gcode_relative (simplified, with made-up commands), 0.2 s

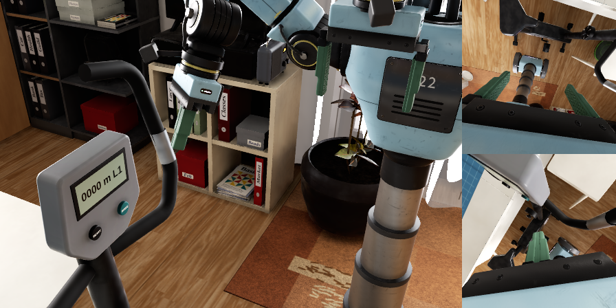R 401 -342 325, 31 -17 -94, -67 -73 -9, 0. L 352 -58 450, 0 0 -100, 0 -100 0, 110. Camera 969 48 702, -77 -39 -51, -46 89 0

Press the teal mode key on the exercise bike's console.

T1 G91 G1 X12.1 Y0.1 Z-4.6 A0.2 B-3.5 C-7.4 S0.0
